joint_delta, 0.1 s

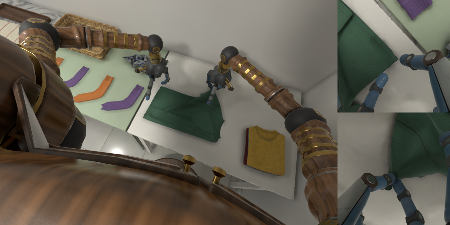R joints 22 54 -85 73 54 -84 -38, 716 -35 56, 0 0 -100, 0 100 0, 0, tips 0 -10 179, 116 0 177, 1 9 179, -124 0 174. L joints 58 75 -115 103 68 -70 -38, 606 304 98, 0 0 -100, 0 100 0, 40, tips 0 30 179, 146 0 157, 0 -30 179, -146 0 157. Torso joints 495. Base. Camera 94 25 916, 38 15 -91, 37 -93 0

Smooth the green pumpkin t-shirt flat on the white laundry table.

R495495500486495512494501t500525482i500500500m500464472r495500497 L500500500500500500500499t500500500i500500500m500499500r500500500 B500500500
